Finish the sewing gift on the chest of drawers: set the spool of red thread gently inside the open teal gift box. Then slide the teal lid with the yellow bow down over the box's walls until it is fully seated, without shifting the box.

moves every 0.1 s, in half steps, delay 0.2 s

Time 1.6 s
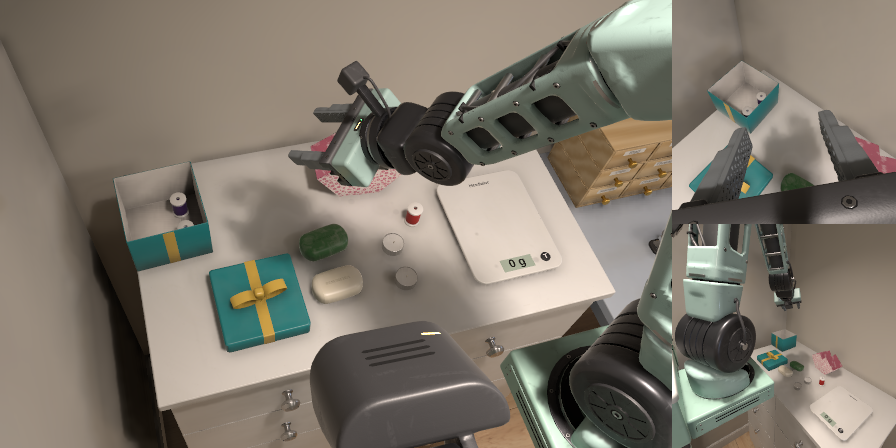C558 R502669388438562548544476587058e574565322

R554552534488502491500
R568566537484504488500
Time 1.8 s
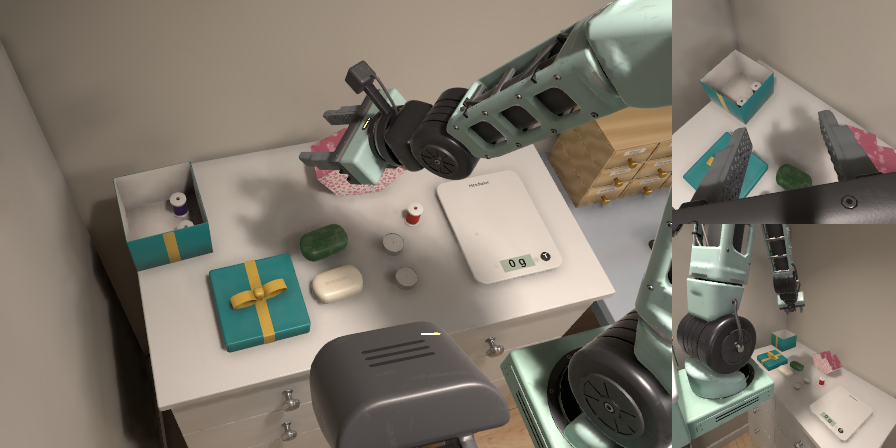C558 R505673391440565547544478587058e575565326

R582578538481504486500e545526592
R587584533479504483500e557534596
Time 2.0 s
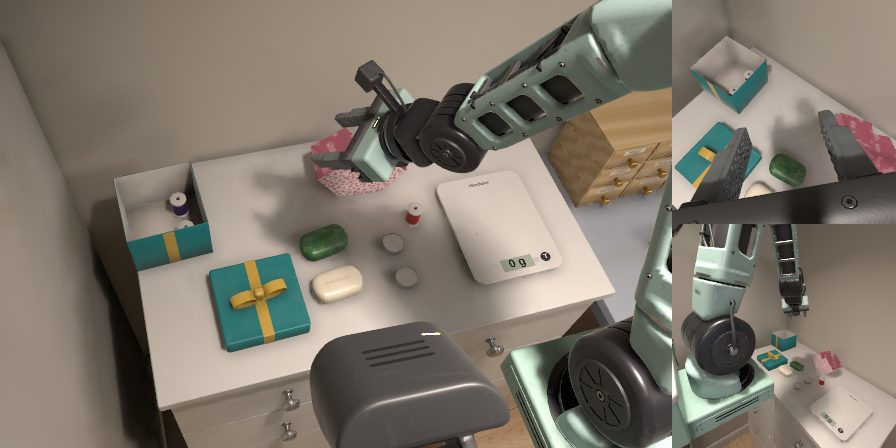C558 R510678394442569544544480588058e576567332

R594588529479504483500e569540597
R595590525477506483500e570546591
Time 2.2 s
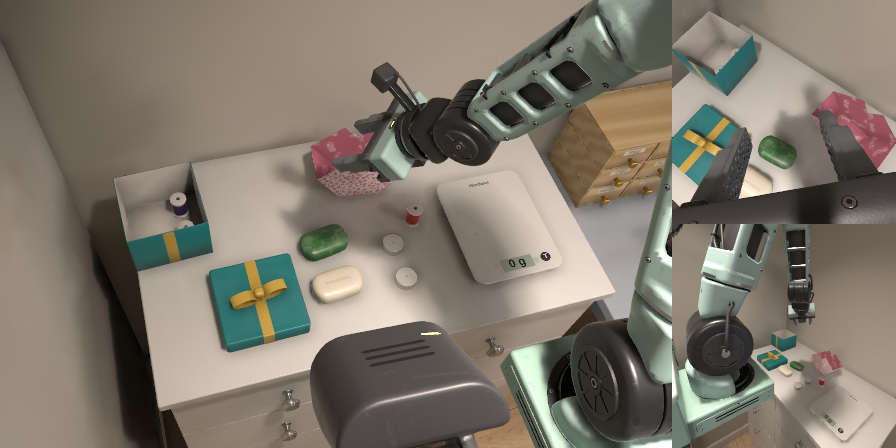C558 R518686398447574540544484588058e580569340

R591592524477506483500e562552589
R584596529475504482500
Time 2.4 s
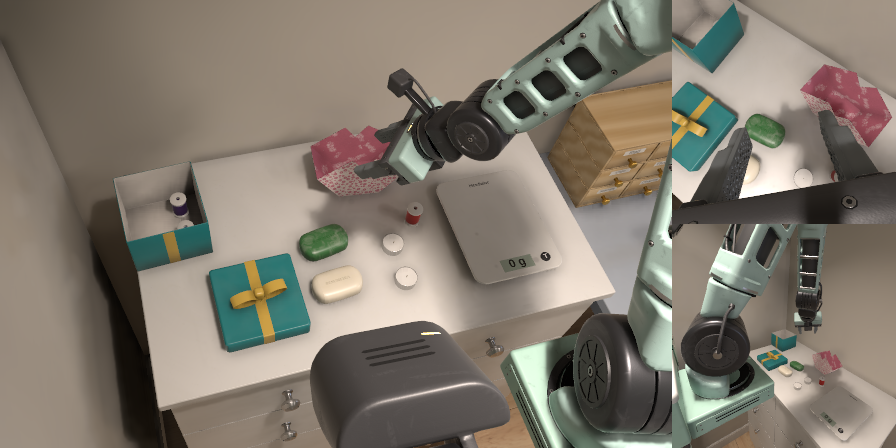C558 R527694401451580536545488589058e586573349

R572604534477504483500
R563608538479504483500
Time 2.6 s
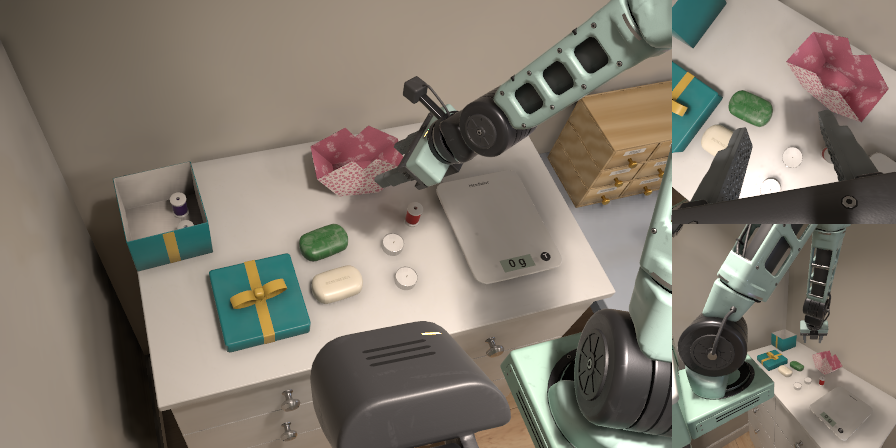C558 R535703403457585530546492588058e592577358

R550612533485504486500
R541608529488504491500
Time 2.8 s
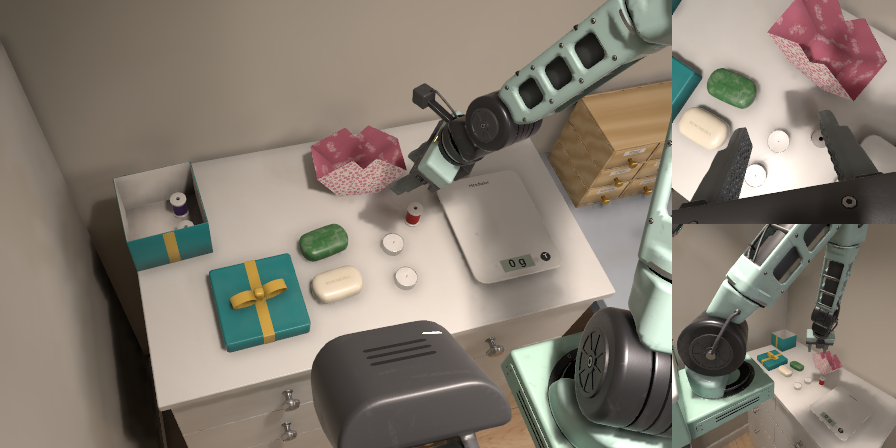C558 R542713407462589524546496588058e596584366

R528594521493502494500
R517568514
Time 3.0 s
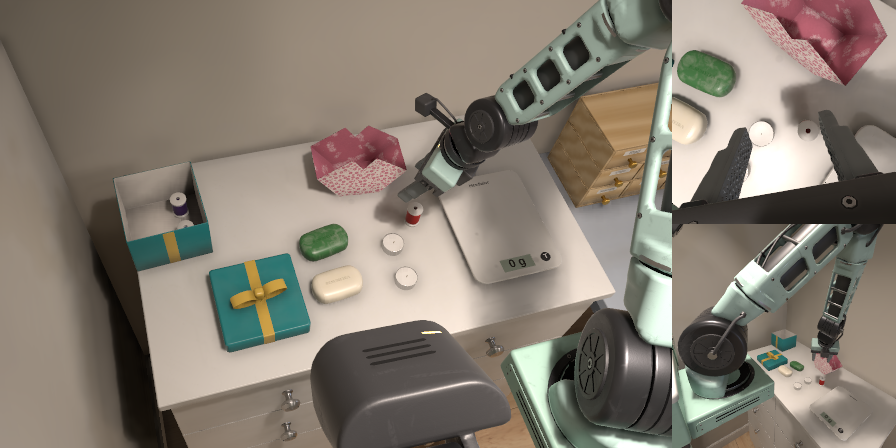C558 R547724410465592519547499588058e596591374

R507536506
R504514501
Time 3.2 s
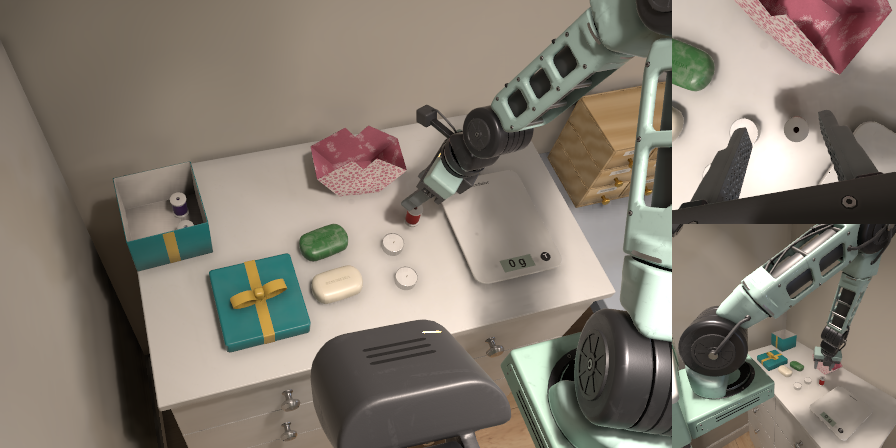C558 R549733412467593517548501588058e596599381

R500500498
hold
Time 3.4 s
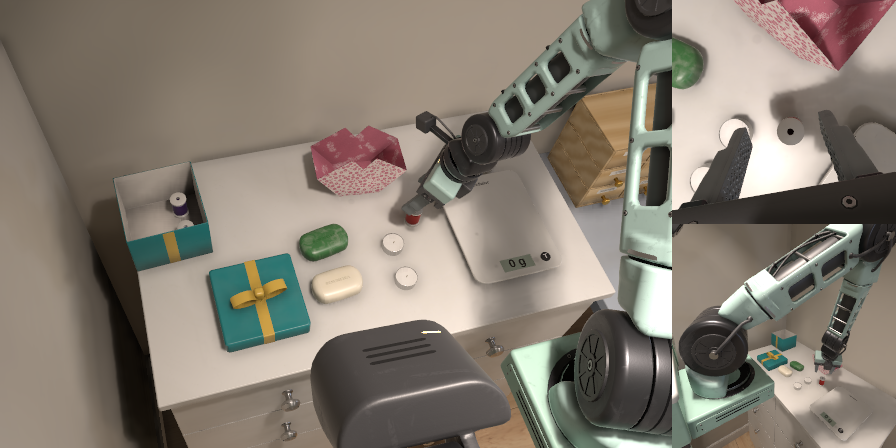C558 R550736413467593518548500588058e595602384

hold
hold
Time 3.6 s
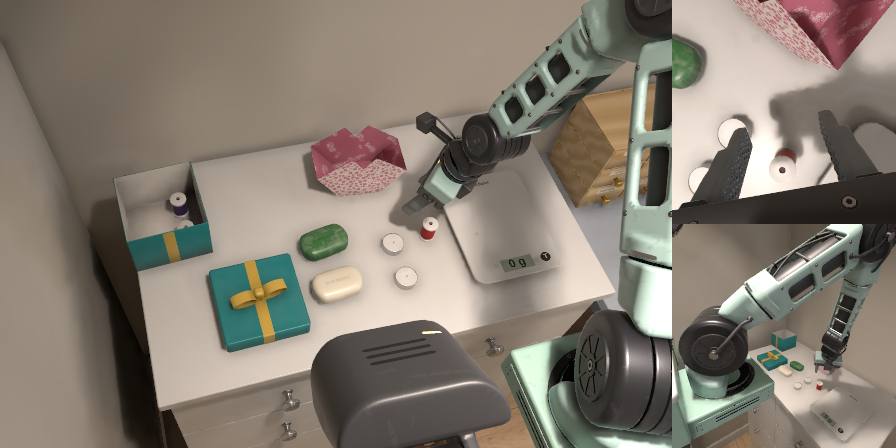C558 R550736413467593518548500588058e595603384

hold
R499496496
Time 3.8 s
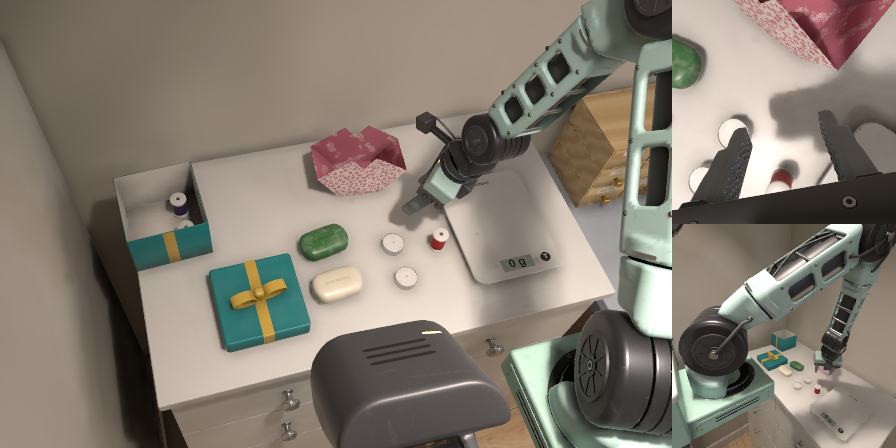C558 R550736413467593518548500588058e595602384

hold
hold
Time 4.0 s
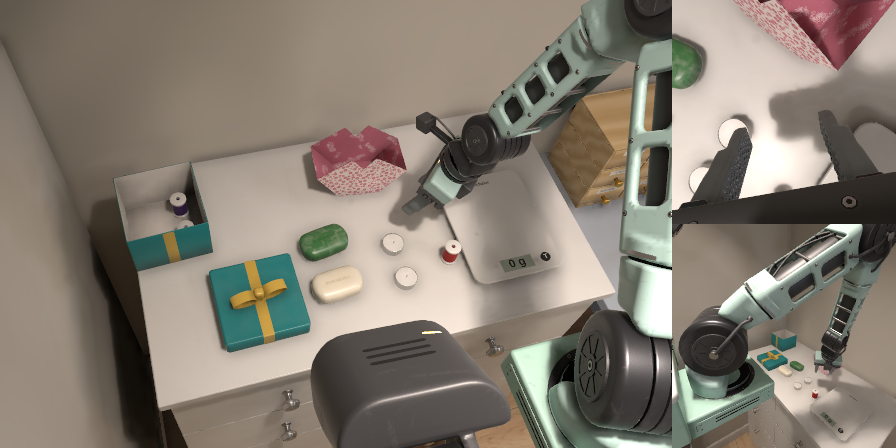C558 R550736413467593518548500588058e595602384

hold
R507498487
